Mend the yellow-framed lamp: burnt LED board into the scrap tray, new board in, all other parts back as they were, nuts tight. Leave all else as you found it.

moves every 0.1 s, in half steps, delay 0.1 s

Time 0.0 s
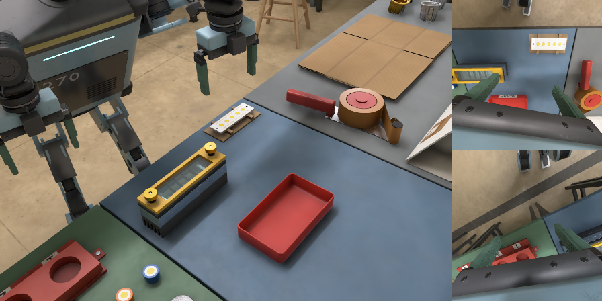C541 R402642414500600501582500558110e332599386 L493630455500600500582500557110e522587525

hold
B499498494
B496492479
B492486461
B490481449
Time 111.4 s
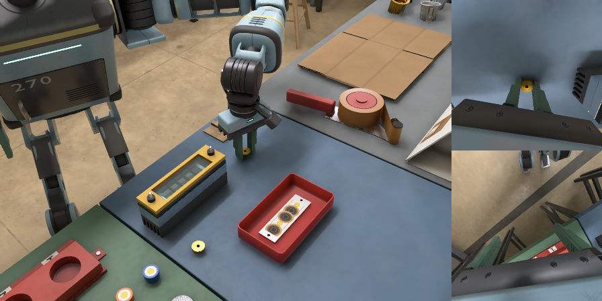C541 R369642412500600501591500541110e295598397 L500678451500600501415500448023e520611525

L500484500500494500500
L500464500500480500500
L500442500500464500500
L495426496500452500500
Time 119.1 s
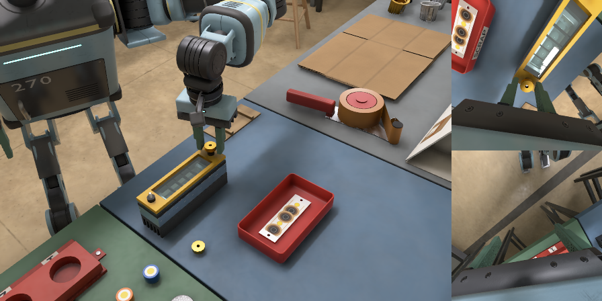C541 R369642412500600501591500541110e295598397 L482655431500600501403499526034e515602501

L500500500500390500500
L500500500500390500500e498490501
L500500500502392499500
L500498500502392499500
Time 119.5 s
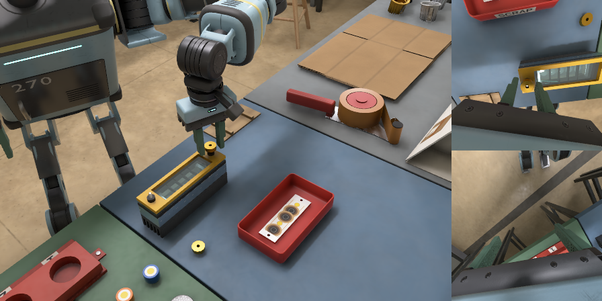C541 R369642412500600501591500541110e295598397 L482655431499600500411500455034e514600501

L500500500500390500500
L500500500500390500500e498490501
L500500500500390500500
L500500500500390500500
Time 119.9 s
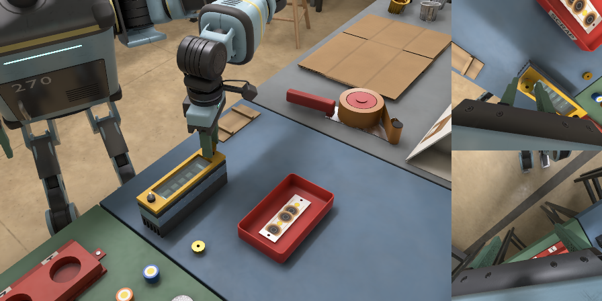C541 R369642412500600501591500541110e295598397 L482655431500600501484500401034e514599501

L500502500500392500500
L500500500502396499486e497488499
L500500500502424499500
L500498500500458500500
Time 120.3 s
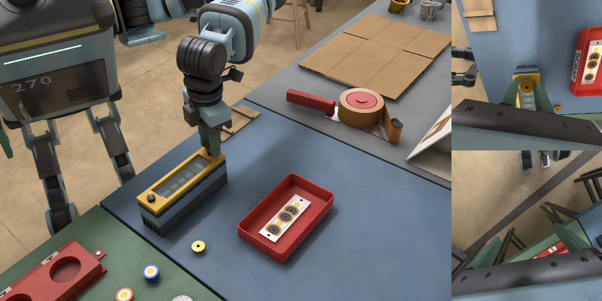C541 R369642412500600501591500541110e295598397 L482655431500600501552501415030e514597501

L500500500500482500500
hold
L500500500500500500495
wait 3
L500500500500524500500
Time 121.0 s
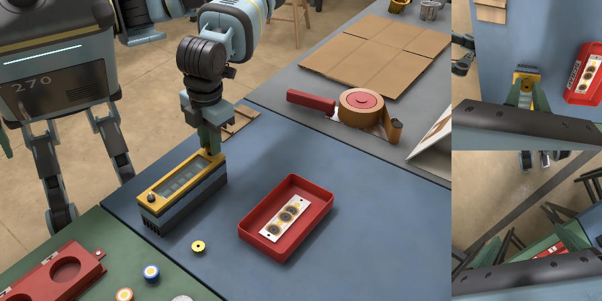C541 R369642412500600501591500541110e295598397 L482655431500600501568501427023e514597501

L500500500500550500500
L500500500500576500500
L500500500500598500500e501502502
L500500500500608500500
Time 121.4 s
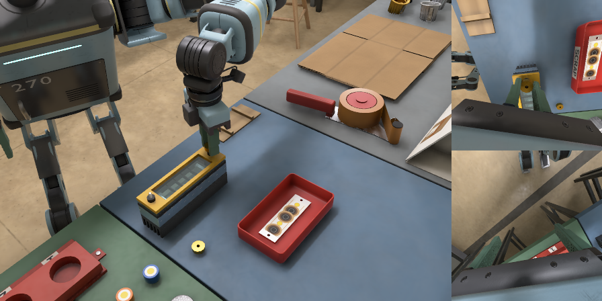C541 R369642412500600501591500541110e295598397 L482655431500600501539501408023e514598501

L500500500500610500500
L500500500500610500500
L500500500500610500500e501502502
L500500500501610502500
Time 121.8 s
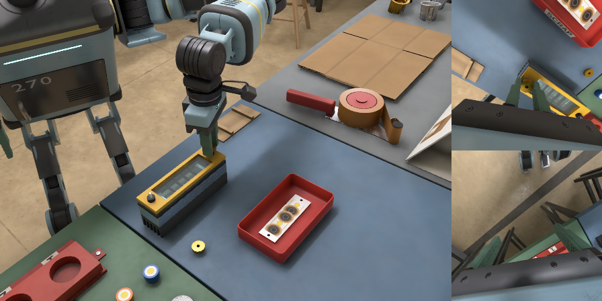C541 R369642412500600501591500541110e295598397 L482655431500600501458501409023e514600501

L500500500501610502500
L500500500500610500500
L500500500498610501500e501504502
L501500502498610501500
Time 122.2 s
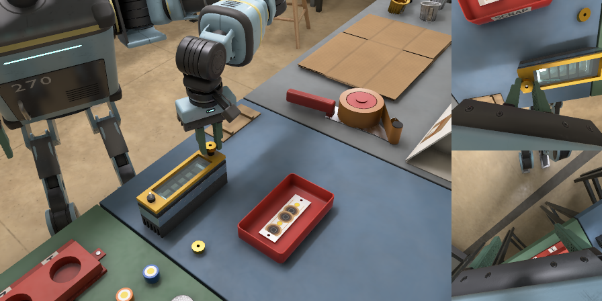C541 R369642412500600501591500541110e295598397 L482655431500600501408500460023e514601500

L501500502500610500500
L501500502500610500500
L501500502500608500500e501504502
L501500502500608500500
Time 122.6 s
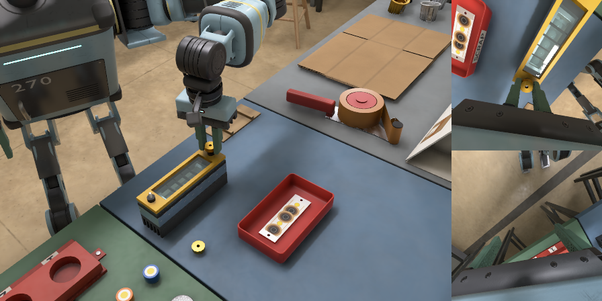C541 R369642412500600501591500541110e295598397 L482655431500600500414500551023e515603501

L501500502500610500500
L501500502500610500500e500500500
L501500502500610500500
L501500502500610500500
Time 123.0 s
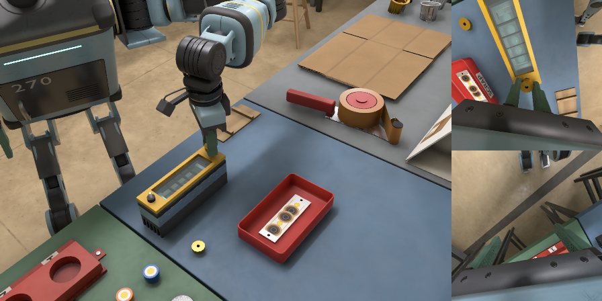C541 R369642411500600501591500541110e295598397 L482655431500600500480500598023e515603501

L501500502500610500500
L501502502500610500500e499502498
L500502500500610500500
L500502500500610500500
